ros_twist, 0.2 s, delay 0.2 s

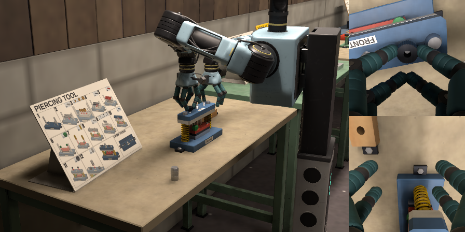R 362 -238 120, 0 0 -100, -99 16 0, 66, tips 19 -41 131, 19 41 131, -19 41 131, -19 -41 131. L 386 -14 160, 0 1 -100, 39 92 1, 19, tips 19 18 131, 19 -17 131, -19 -7 127, -19 6 127. Base. Camera -236 1608 665, 37 -88 -30, -92 -38 -1

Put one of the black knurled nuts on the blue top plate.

right_twist: {linear: {x: 0.000, y: 0.000, z: 0.000}, angular: {x: 0.00, y: 0.00, z: 0.00}}
right_gripper: {position: 0.067}
right_thumb: {thumb_x: 0.000, thumb_y: 0.000, thumb_z: 0.000}
right_index: {index_x: 0.000, index_y: 0.000, index_z: 0.000}
right_middle: {middle_x: 0.000, middle_y: 0.000, middle_z: 0.000}
right_ring: {ring_x: 0.000, ring_y: 0.000, ring_z: 0.000}
left_twist: {linear: {x: -0.030, y: -0.015, z: 0.001}, angular: {x: -0.01, y: 0.00, z: -2.06}}
left_gripper: {position: 0.003}
left_thumb: {thumb_x: 0.000, thumb_y: -0.022, thumb_z: -0.012}
left_index: {index_x: 0.000, index_y: 0.037, index_z: -0.028}
left_middle: {middle_x: 0.000, middle_y: 0.033, middle_z: -0.023}
left_ring: {ring_x: 0.000, ring_y: -0.033, ring_z: -0.023}
cmd_vel: {linear: {x: 0.000, y: 0.000}, angular: {z: 0.00}}
